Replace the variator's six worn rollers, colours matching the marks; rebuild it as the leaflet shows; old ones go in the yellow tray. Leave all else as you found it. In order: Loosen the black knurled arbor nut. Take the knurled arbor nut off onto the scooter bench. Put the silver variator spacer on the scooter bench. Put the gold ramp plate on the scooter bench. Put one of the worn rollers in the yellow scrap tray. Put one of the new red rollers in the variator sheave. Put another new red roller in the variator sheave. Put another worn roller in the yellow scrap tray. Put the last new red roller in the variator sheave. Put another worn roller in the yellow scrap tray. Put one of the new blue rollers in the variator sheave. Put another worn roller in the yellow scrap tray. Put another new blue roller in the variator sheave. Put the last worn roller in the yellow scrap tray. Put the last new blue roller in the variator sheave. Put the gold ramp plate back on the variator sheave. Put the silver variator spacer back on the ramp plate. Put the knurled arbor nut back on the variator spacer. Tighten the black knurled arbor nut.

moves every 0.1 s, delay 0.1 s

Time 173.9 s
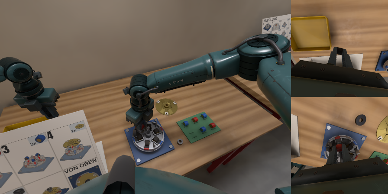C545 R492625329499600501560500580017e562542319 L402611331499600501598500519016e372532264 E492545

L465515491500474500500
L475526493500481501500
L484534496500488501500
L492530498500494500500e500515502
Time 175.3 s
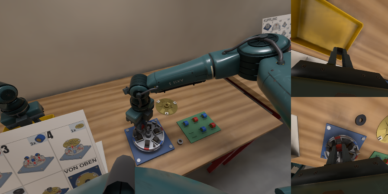C545 R492625329499600501560500580017e562542320 L387628327499600501584500554016e370540261 E492545

R499510500 L498519504
R500510500 L499522503
R501509499 L499519502
R500508500 L500514501
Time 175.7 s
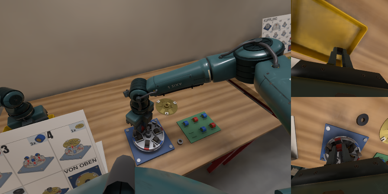C545 R492630329499600501560500580017e561544319 L387637329499600501584500554016e372544265 E492545

R500505500 L500508499
hold
hold
R500500500499500499510 L500502500499500500510
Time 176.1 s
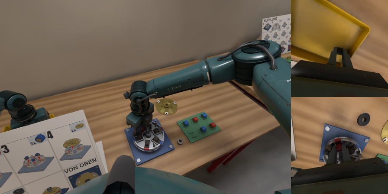C545 R492631329499600501560500580017e561545320 L387639329499600501584500554016e372545265 E492545

R500500500499500499509 L500502500499500500509
hold
hold
R500498500 L500498500
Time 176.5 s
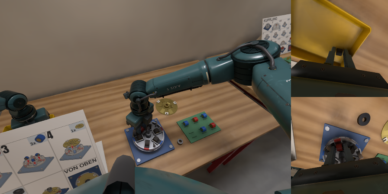C545 R492631329500600500560500580026e561545320 L387639329499600501584500554025e373545266 E492545

R500492500 L500491500
R500483500 L500481500
R505472501500501500500 L502467501500501500500
R512466502500502500500e507490499 L507456503500502500500e496481492
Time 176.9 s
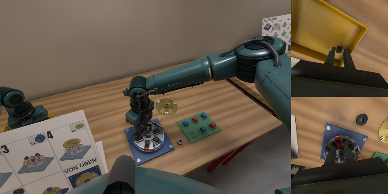C545 R493623329500600500561500579026e563541319 L387631329499600501584500554025e371542263 E492545

R525472504500505500500e527479495 L519456506500507500500e501480501
R540483505500507501500 L532465510500512500500
R552492506500509501500 L546479514500518500500
R558498507500511500500 L556490517499522500500
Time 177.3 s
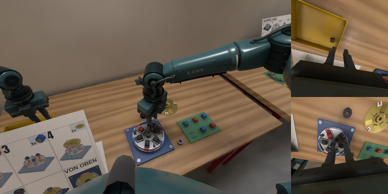C545 R509615331499600501569500573026e580535315 L401615333499600501593500537025e373536267 E492545

R561500507499511499500 L561498518499524500500e526496537
R562500507499511499500 L562500519500524500500
R561500507500511500500e544497470 L562500519500524500500
R561501507500511500500 L562500518500524500500
